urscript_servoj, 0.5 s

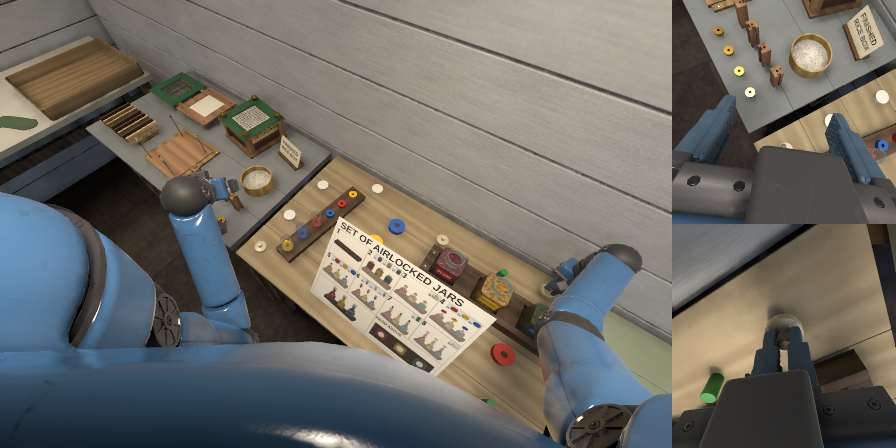R joints 40 35 49 0 -83 3, 501 -568 49, 0 0 -100, -68 -73 0, 13. L joints 30 -1 138 0 -95 0, 448 427 298, 58 33 -74, 50 -87 0, 94. Torso joints 809. Base. Camera 96 16 868, 49 12 -86, 24 -97 0
servoj([0.6988, 0.6031, 0.8555, 0.0024, -1.4553, 0.0499]) # right
rq_move(221) # right
servoj([0.5231, -0.0212, 2.4039, 0.0014, -1.6502, -0.0024]) # left
rq_move(0) # left
set_torso([0.809])
set_base([0.000, 0.000, 0.0000])

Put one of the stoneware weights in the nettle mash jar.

servoj([0.8218, 0.6127, 1.1018, -0.0008, -1.6652, 0.0860]) # right
rq_move(231) # right
servoj([0.5236, -0.0205, 2.4025, 0.0019, -1.6497, -0.0027]) # left
